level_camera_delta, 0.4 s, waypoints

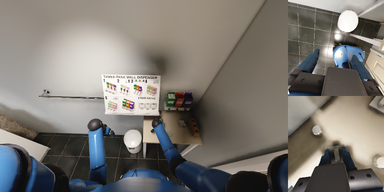R 172 895 451, 33 83 45, 81 0 -59, 35. L -289 759 282, 1 99 10, 100 0 -3, 94. Base. Camera 926, 0 74 68, 100 0 0

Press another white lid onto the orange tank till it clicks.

R500500500500500500465 L500500500
